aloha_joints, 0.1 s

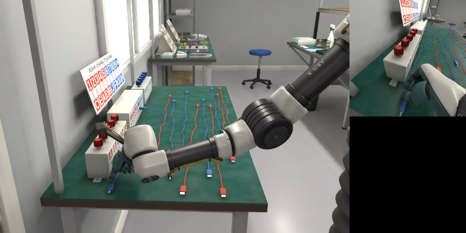R joints 30 21 48 -28 -70 128, 516 -575 24, 43 -24 -87, -49 -87 0, 3, tips 15 34 124, 16 60 125, 6 44 74, -10 40 66, -21 39 60. Torso joints 387. Base. Camera 699 230 507, -41 -84 -35, -90 44 -1
[0.527, 0.374, 0.842, -0.491, -1.218, 2.241, 0.03, 0.015, 0.034, 0.124, 0.016, 0.060, 0.125, 0.006, 0.044, 0.074, -0.010, 0.040, 0.066, -0.021, 0.039, 0.060, 0.387, 0.000, 0.000, 0.000]

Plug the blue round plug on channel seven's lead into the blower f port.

[0.538, 0.368, 0.793, -0.508, -1.183, 2.264, 0.04, 0.015, 0.033, 0.124, 0.015, 0.060, 0.125, 0.006, 0.044, 0.074, -0.010, 0.040, 0.067, -0.021, 0.039, 0.060, 0.387, 0.000, 0.000, 0.000]
